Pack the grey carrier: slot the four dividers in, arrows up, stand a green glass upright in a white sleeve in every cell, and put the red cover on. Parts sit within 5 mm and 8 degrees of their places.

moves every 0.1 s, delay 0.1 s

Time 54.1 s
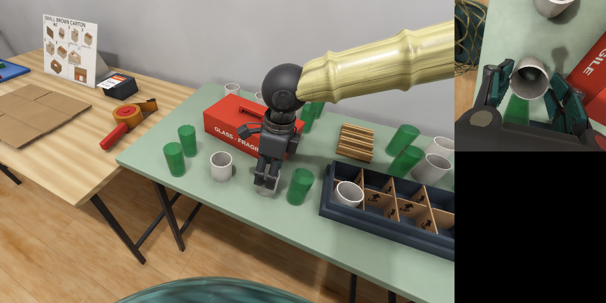C545 R528605345500600500540500592057e630502302

hold
R500499500
R500499500
hold
hold
R500484500
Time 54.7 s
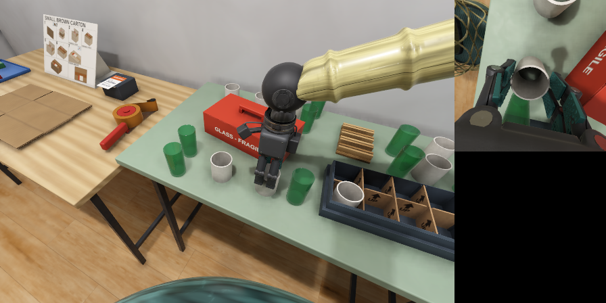C545 R528605345500600500540500592057e630502301

R500466500e504490487
R500454499e505488483
R501452499e505487480
R509457497e510490476
R520465493e518495473
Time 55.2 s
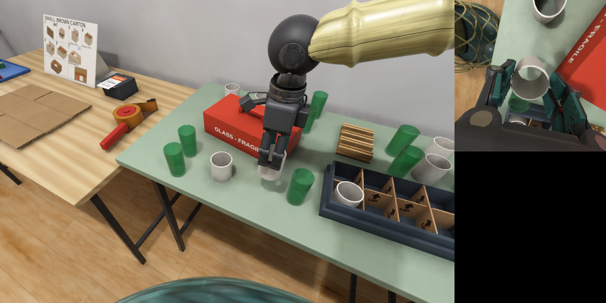C545 R529583344500600500540500592057e634495291

R533477489e528503468
R543489486e535511464
R548495484e538516461
R549497482e538519459
R549498482e536521458
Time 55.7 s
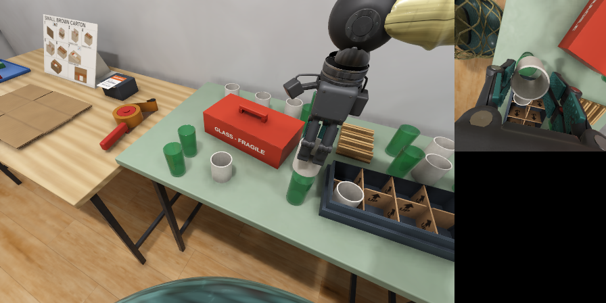C545 R549576337500600500540500592057e648500275

R550498483e534524457
R550497483e532526457
R549498483e529528457
R547501484e526529459
R543506485e522530464
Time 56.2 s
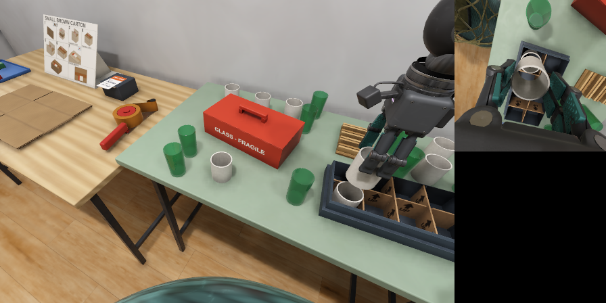C544 R579575327499600500540500592057e669517247

R533517488e517528474
R522526492
R511525497
R503518499
R499509500
